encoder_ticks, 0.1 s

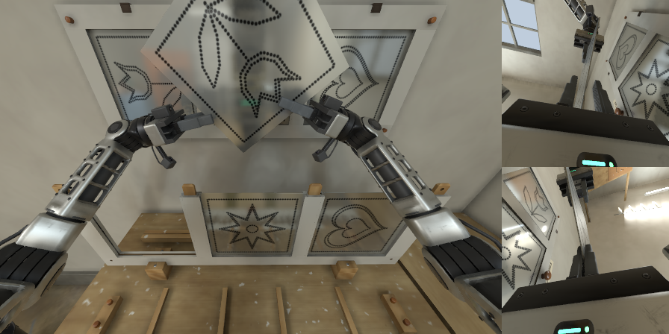R joints 54 28 -27 83 142 -61 -63, 513 -72 1308, -1 94 34, -100 -1 0, 2. L joints 52 31 -24 83 136 -67 -61, 511 94 1277, 1 -98 22, 100 1 0, 30. Torso joints 484. Base. Head 0 32. Camera 130 0 1379, 85 0 -52, 0 -100 0
2667,2365,1745,2989,3665,1358,1327,2,2644,2400,1773,2990,3601,1289,1358,30,484,0,0,2048,2048,2408

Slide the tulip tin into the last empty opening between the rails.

2665,2364,1746,2990,3667,1360,1326,1,2658,2385,1747,3002,3591,1325,1365,30,484,0,0,2048,2048,2408
